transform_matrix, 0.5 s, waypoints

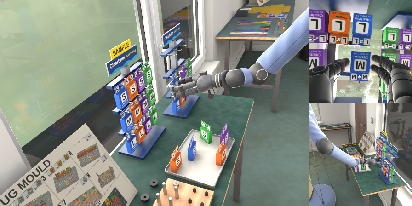R 905 -356 171, 95 20 -23, -21 98 1, 60, tips 0 -42 177, 15 40 178, -15 40 178. Base. Camera 325 494 692, 57 -65 -50, -80 -59 -13
matrix: -0.223 -0.207 0.953 0.905 -0.041 0.978 0.203 -0.356 -0.974 0.007 -0.227 0.171; gripper: 0.060; thumb: 0.000 -0.042 0.177; index: 0.015 0.040 0.178; middle: -0.015 0.040 0.178
base: 0.000 0.000 0.000

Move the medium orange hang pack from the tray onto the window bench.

matrix: -0.233 -0.215 0.948 0.869 -0.050 0.977 0.209 -0.360 -0.971 0.001 -0.238 0.171; gripper: 0.050; thumb: 0.000 -0.036 0.176; index: 0.015 0.035 0.177; middle: -0.015 0.035 0.177
base: 0.000 0.000 -0.001
